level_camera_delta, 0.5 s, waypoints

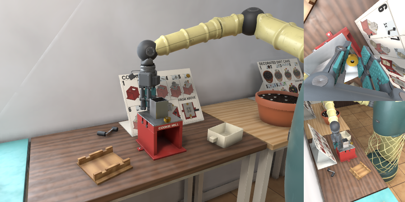R -18 309 921, 0 100 -1, 38 0 92, 27. Base. Camera 469, 0 30 95, 100 1 0

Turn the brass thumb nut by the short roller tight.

R513500509500621500494
